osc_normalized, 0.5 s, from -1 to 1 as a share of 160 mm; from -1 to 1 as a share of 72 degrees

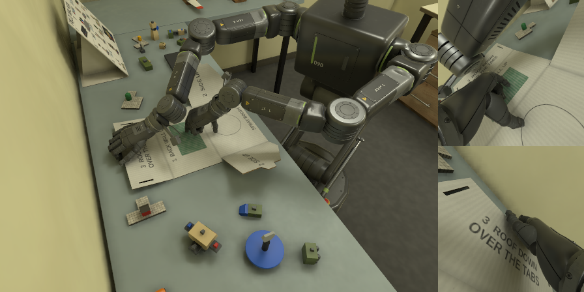R 750 -331 -12, 23 -28 -93, 91 -29 31, 0, tips 64 96 79, 23 80 104, 5 83 111, -13 78 106, -32 69 91. L 523 -223 16, -10 -10 -99, -67 74 0, 58, tips 14 3 124, 15 -96 126, 6 -43 74, -10 -40 66, -21 -40 60. Base. Camera 998 301 714, -49 -45 -74, -68 74 0

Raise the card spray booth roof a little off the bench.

[-0.161, 0.063, 0.305, -0.004, 0.002, -0.008, 1.00, 0.000, 0.000, 0.000, 0.000, 0.000, 0.000, 0.000, 0.000, 0.000, -0.008, -0.004, -0.002, 0.000, 0.000, 0.000, 0.003, -0.002, -0.002, 0.000, 0.000, 0.000, 0.05, 0.002, -0.006, 0.003, 0.004, 0.002, -0.001, 0.000, 0.000, 0.000, 0.000, 0.000, 0.000, 0.000, 0.000, 0.000, 0.000, 0.000, 0.000]
